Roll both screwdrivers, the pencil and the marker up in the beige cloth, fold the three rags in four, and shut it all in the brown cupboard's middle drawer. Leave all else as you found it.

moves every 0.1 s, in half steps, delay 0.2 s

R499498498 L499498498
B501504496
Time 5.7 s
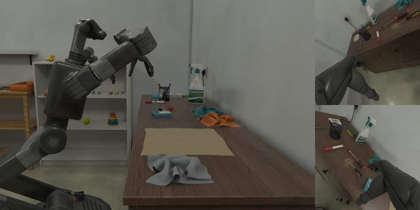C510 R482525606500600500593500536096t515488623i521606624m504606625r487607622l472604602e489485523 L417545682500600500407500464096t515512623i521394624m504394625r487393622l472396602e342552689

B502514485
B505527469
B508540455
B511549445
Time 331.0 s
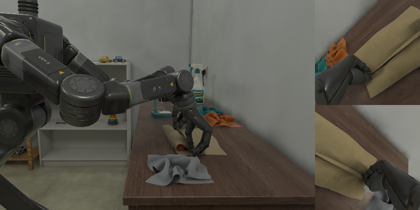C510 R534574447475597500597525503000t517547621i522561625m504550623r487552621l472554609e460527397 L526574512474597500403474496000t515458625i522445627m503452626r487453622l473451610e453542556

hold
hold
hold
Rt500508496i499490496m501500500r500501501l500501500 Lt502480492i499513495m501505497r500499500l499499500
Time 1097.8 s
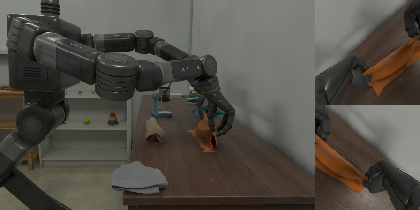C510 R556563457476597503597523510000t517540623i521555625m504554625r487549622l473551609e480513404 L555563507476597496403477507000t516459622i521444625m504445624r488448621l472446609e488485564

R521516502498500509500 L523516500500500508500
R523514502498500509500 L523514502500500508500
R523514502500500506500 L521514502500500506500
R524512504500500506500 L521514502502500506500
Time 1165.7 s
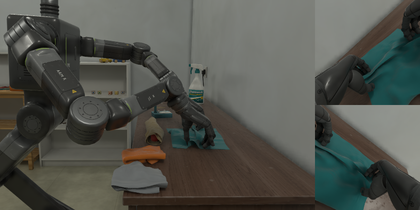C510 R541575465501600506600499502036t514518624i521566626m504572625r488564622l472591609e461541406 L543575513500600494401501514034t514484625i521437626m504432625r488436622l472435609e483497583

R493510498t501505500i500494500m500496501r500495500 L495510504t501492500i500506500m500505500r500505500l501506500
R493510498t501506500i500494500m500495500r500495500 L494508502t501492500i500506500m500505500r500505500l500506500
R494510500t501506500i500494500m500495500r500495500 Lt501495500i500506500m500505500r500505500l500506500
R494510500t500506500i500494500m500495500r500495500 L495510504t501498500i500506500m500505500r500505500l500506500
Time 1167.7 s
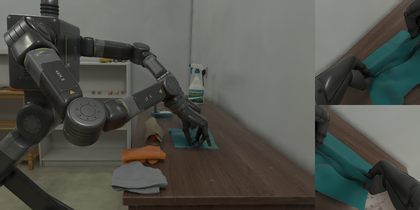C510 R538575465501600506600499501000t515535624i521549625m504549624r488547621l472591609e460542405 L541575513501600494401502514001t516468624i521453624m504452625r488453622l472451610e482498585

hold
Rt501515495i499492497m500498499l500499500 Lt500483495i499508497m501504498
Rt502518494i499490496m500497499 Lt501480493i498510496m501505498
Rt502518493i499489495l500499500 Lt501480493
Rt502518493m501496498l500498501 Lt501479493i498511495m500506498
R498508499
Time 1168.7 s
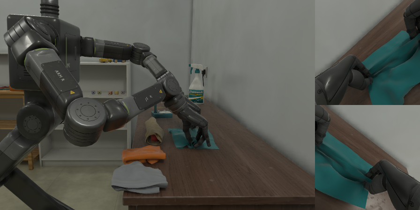C510 R538575465501600506600499502000t515537623i520550625m505549624r488547621l472588610e460542405 L541575513501600494401502515000t515468624i517453624m503453625r488453622l472451610e482498584

hold
R498506499 L499506504
R499502498 L500504506
R499498498 L500498506m501505497
R502492499 L502492506
R502484499 L501484504
R502478499 L501478502502498499500t502478493
R502474499 L499476502
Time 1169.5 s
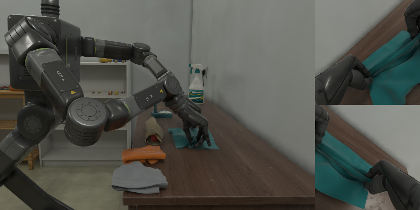C510 R539574465501600506600499501000t516537623i520551625m505549624r488547621l472588610e460542405 L542574513501600494401501514000t515467624i517452625m503453625r488453622l472451610e482497585

R504474499 L501476502
R504474501499498498500 L503476503m502506498
R504476501 L502478501
R504478499 L501478502
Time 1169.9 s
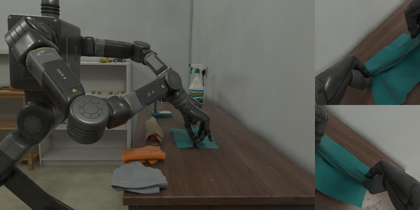C510 R540569465501600505600499502000t516537623i520551625m505549624r488547621l472588610e462540405 L542569514501600495401501514000t515467625i517451625m504452625r488453622l472451610e482494585

R504478499 L501478502
R502478499 L501478502500498500500t502478492
R502480499 L500480500e501484498
R500486500 L500486500
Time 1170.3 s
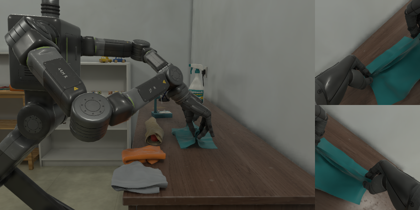C510 R541566464501600505600499502000t516537623i520551625m505549624r488547621l472588610e463539405 L543566514501600495401501513000t515467625i517452625m505453626r488453622l472451610e482492586

R500490500 L500490500
hold
hold
hold
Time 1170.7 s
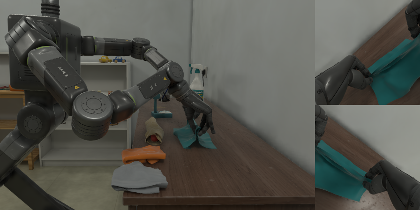C510 R541564464501600505600499502000t516537623i520551625m505549624r488547621l472588610e464538405 L543564514501600495401501513000t515467625i517452625m505453626r488453622l472451610e482491586

R500498500
R502496501500498500500 L501496502
R506490500 L502492501
R509486502500498500500 L506486500500498500500
R511484501500498500500 L508484500
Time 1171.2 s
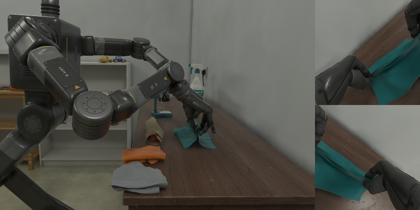C510 R542563464501600505600499503000t516537623i520551625m505549624r488547621l472588610e464537405 L544563514501600495401501513000t515467625i517452625m505453626r488453622l472451610e482490586

R513484501 L509482502
R515482500498498501500 L509482502500498500500
R515482502498496501500 L509480502
R513480502501496502500 L508480500499498502500
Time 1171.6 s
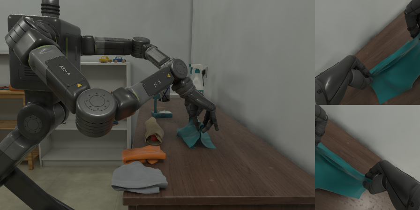C510 R545561464501600505600499504000t516537623i520551625m505549624r488547621l472588610e467536407 L545561514501600495401501511000t515467625i517452625m505453626r488453622l472451610e482489585

R511480503 L509480502499498502500
R511478501500498500500 L506480500
R507480502 L504478501500498500500
R506478500500498500500 L502476501
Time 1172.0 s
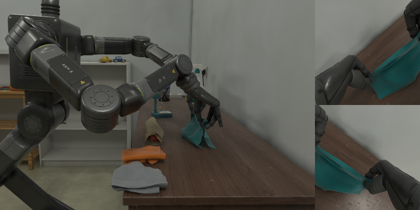C510 R547557465500600505600500506000t516537623i520551625m505549624r488547621l472588610e469534408 L547557514499600495401500510000t515467625i517452625m505453626r488453622l472451610e483488584

R504476501500498500500 L502476501500498500500
R504476499500496500500 L501476502
R501476502 L500476500500498500500
R500474500 L500476500e499484498
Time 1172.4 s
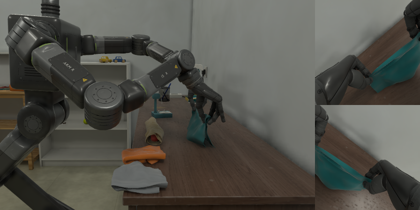C510 R549553465499600505600500509000t516537623i520551625m505549624r488547621l472588610e471532408 L548553514499600495400500509000t515467625i517452625m505453626r488453622l472451610e483486584

R501474502500498500500 L501476502e499484498
R500478500 L499478502e499486498
R500480500500498500500 L499480502500498500500
R500484500 L498484501
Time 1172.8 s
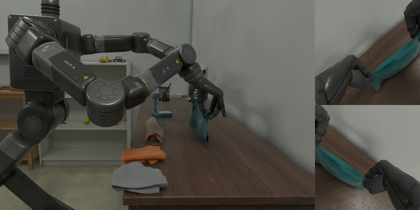C510 R549549465499600505600500510000t516537623i520551625m505549624r488547621l472588610e472530409 L548549514499600495400500508000t515467625i517452625m505453626r488453622l472451610e482483584

R500488500 L498490501
L498494501
hold
hold
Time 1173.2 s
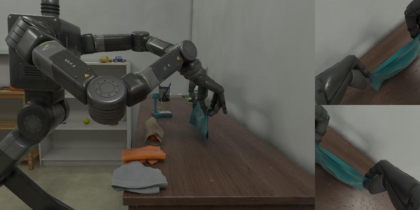C510 R550547465499600505599500510000t516537623i520551625m505549624r488547621l472588610e473529409 L548547514499600495400500508000t515467625i517452625m505453626r488453622l472451610e482482584

hold
hold
hold
hold
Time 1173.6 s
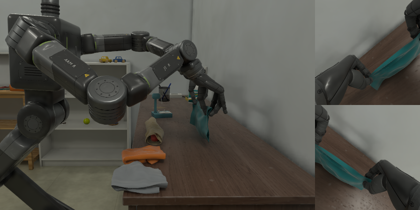C510 R550547465499600505599500510000t516537623i520551625m505549624r488547621l472588610e473529409 L548547514499600495400500508000t515467625i517452625m505453626r488453622l472451610e482482584

hold
hold
hold
hold
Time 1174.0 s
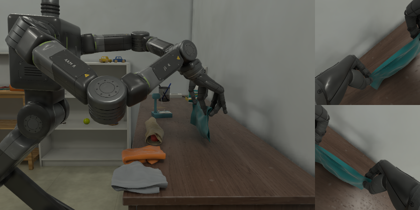C510 R550547465499600505599500510000t516537623i520551625m505549624r488547621l472588610e473529409 L548547514499600495400500508000t515467625i517452625m505453626r488453622l472451610e482482584

hold
hold
hold
hold
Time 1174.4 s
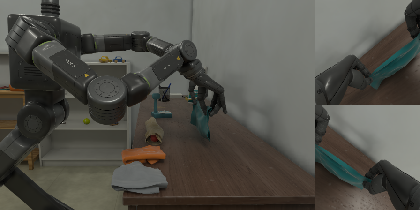C510 R550547465499600505599500510000t516537623i520551625m505549624r488547621l472588610e473529409 L548547514499600495400500508000t515467625i517452625m505453626r488453622l472451610e482482584

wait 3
R494498502 L494498502
R492498500 L492498500
R484498501 L485498500
R479498500 L479496500
R473498499 L473498501
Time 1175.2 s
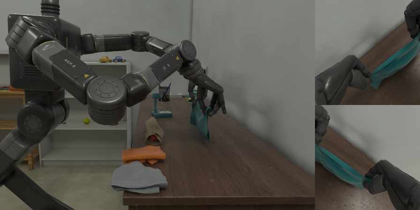C510 R548547465499600505599500510000t516537623i520551625m505549624r488547621l472588610e472529408 L547547514499600495400500508000t515467625i517452625m505453626r488453622l472451610e482482585

R470498498 L469498501
R466500499 L469500501
R469500501 L469498501
R469498501 L469500501
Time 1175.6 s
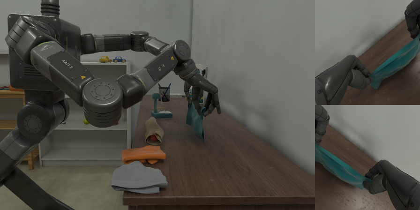C510 R543547464500600505599500510000t516537623i520551625m505549624r488547621l472588610e470530406 L542547514499600495400500508000t515467625i517452625m505453626r488453622l472451610e481481587

R471498500 L469500501
R475502499 L475502499e497494505
R483504499e495498489 L483502499
R496508501499500504500 L498506501501500502500
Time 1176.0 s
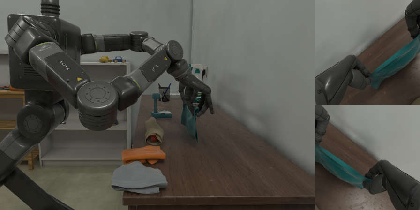C510 R538548464500600505599500510000t516537623i520551625m505549624r488547621l472588610e467532404 L537548514499600495400500507000t515467625i517452625m505453626r488453622l472451610e480481589

R509510502 L511510501501500504500
R520512503500498506500 L520514503500500506500
R523514502500500506500 L523514502500500506500
R525514501500500506500 L523514502500500506500
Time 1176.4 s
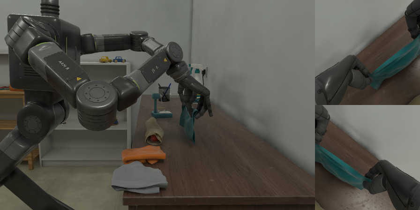C510 R539550464497600505599503510000t516537623i520551625m505549624r488547621l472588610e468531404 L538550514497600495400497507000t515467625i517452625m505453626r488453622l472451610e481482588

R523514502500500506500 L523514502502500506500
R523514502500500506500 L523514502502500506500
R523514502498500507500 L525514501500500506500
R523514502498500507500 L523516502500500506500
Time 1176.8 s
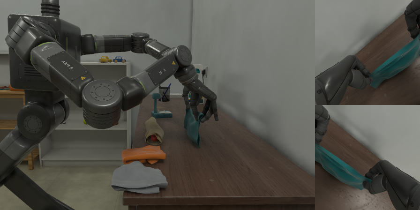C510 R544553464492600505599508510000t516537623i520551625m505549624r488547621l472588610e471531407 L543553514493600496401493507000t515467625i517452625m505453626r488453622l472451610e482484585

R523516502498500507500 L521516502500500508500
R521516502500500506500 L521516500500500508500
R521518500500500506500 L523516500500500508500
R523518500500500508500 L523518500500500508500
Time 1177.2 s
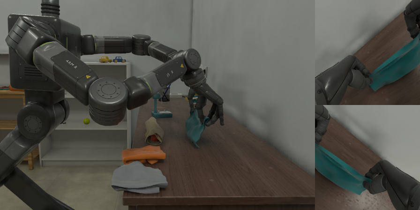C510 R549557465486599504599513510000t516537623i520551625m505549624r488547621l472588610e473530411 L548557514486599496401487507000t515467625i517452625m505453626r488453622l472451610e484487581

R523518502498500509500 L523518502502500506500e510514470
R523516502498500509500 L521518502502500508500e506510471
R521516502498500509500 L521518502500500508500
R521516500498500509500 L523516502500500508500
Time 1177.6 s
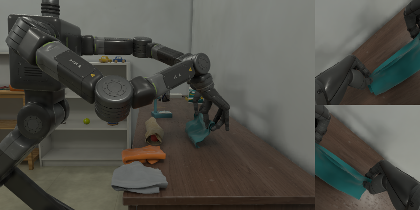C510 R554561465480598503598519510000t515537623i520551626m505549624r488547621l472588610e476528416 L553561514481598497402481507000t515467625i517452625m505453626r488453622l472451610e485490576

R521516502498500509500 L523518502500500508500
R523516502498500509500 L523516502500500508500
R523518502500500508500 L521518502501500510500
R525516501500500508500 L523516502502500508500
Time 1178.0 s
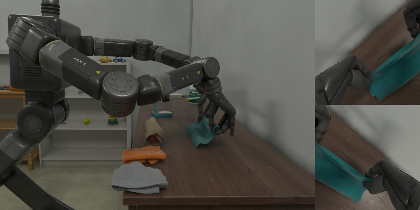C510 R557564465474597502596525510000t515538623i520551626m505549624r488547621l472588610e480526421 L557564514475597497403476507000t515467625i517452625m505453626r488453622l472451610e487494569

R523516502498500509500 L523516500502500508500
R523514502498500507500 L525514501502500506500
R523514502499500504500 L523514502500500506500
R521512502499500504500 L521512502500500506500
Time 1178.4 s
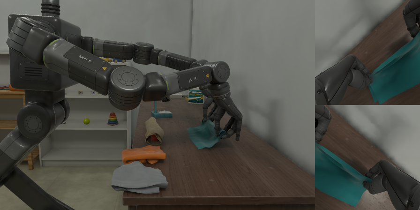C510 R563568465468595502594531510000t515538623i520551626m505549624r488547621l472588610e483522428 L562568514469595498405470507000t515467625i517452625m505453626r488453622l472451610e487498559

R517510501499500504500 L517510501
R513506501 L513506501501500502500
R506502500 L503504503e485516402
R502498501500500500500 Le487510425
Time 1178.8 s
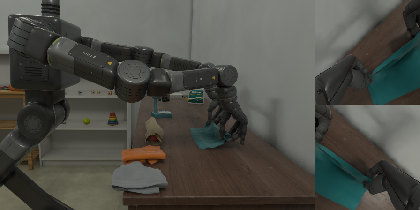C510 R567571465466594502593534510000t515538623i520551626m505549624r488547621l472588610e486518435 L566571514466594497406466508000t515467625i517452625m505453626r488453622l472451610e486502545

hold
hold
L495498504500498500500
Le503502503
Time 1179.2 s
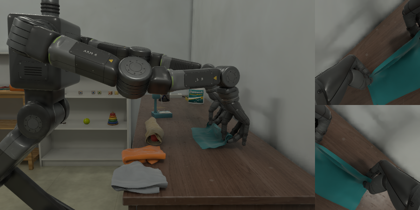C510 R567571465465594502593534510000t515538623i520551626m505549624r488547621l472588610e486516436 L566571514466594498406467507000t515467625i517452625m505453626r488453622l472451610e484503535

hold
hold
hold
hold
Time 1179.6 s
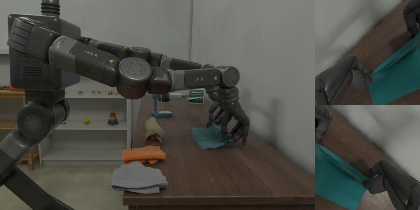C510 R567571465465594502593534510000t515538623i520551626m505549624r488547621l472588610e486517436 L566571514466594498406466507000t515467625i517452625m505453626r488453622l472451610e484503536

hold
L495496504e501500498
Le501500496
hold
hold
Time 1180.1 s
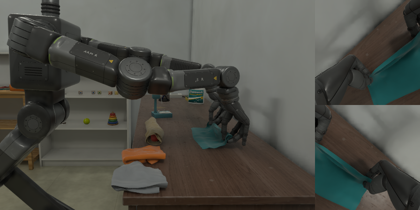C510 R567571465465594502593534510000t515538623i520551626m505549624r488547621l472588610e486517436 L566571514466594497406466507000t515467625i517452625m505453626r488453622l472451610e484503535

hold
Rt501515495i500490496m500498499r499502501l501500500 Lt501480493i502511495m499504497r500499500l500498500
Rt500506498i500499499m500505500r500504500l500493501 Lt501490496i503501499m499496499r499492500l499494500
Rt500495501i500510500m499512501r499514501l502483501 Lt500500499i503490500m499488500r500488501l499488500
Rt499491501i499511499m500513500l501484500 Lt500505500i502485501m500485500r500485500l500486500
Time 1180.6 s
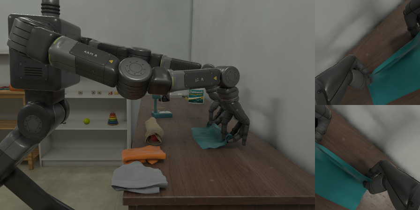C510 R567571465465594502593534510000t516538623i521552626m504553625r488549621l472584610e486517436 L566571514466594498406466507001t516466624i519450625m504450625r487449622l472448609e484503535

Rt499489501i500513499m500511500r500509500l501489499 Lt499507501i502485500m500486500l500490500
Rt500494501i500507500m500505500r500505500l499496500 Lt499505501i501491500m500493500r500494499l500493500
Rr500505500l500498500 Li501498500l501496500
Rl500497499
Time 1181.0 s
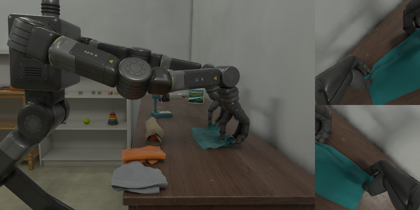C510 R567571465465594502593534510021t515529624i521565625m504565625r487560622l473570610e486517436 L566571514466594498406466507021t515471624i521435625m504435625r487436622l471435610e484503535

Rt500501500i500499500l500497499 Lt500499500
hold
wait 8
L492496502
hold
